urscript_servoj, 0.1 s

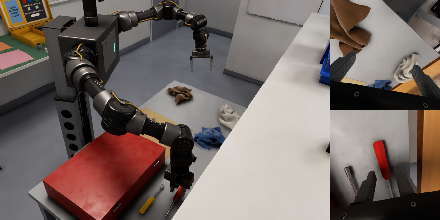R joints 87 52 -107 62 -70 6 33, 566 -549 44, 4 -2 -100, 93 -37 5, 37. L joints 103 38 -106 83 -66 15 46, 633 276 193, 17 -26 -95, 99 0 17, 110. Torso joints 732. Base. Camera 532 -1192 941, -6 80 -60, 99 12 7
servoj([1.5231, 0.9028, -1.8686, 1.0763, -1.2212, 0.0973, 0.5775]) # right
rq_move(170) # right
servoj([1.8019, 0.6667, -1.8454, 1.4417, -1.1483, 0.2618, 0.8102]) # left
rq_move(0) # left
set_torso([0.732])
set_base([0.000, 0.000, 0.0000])

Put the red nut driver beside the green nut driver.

servoj([1.4811, 0.8888, -1.8673, 1.0466, -1.1807, 0.0959, 0.5681]) # right
set_base([0.000, 0.000, 0.0001])
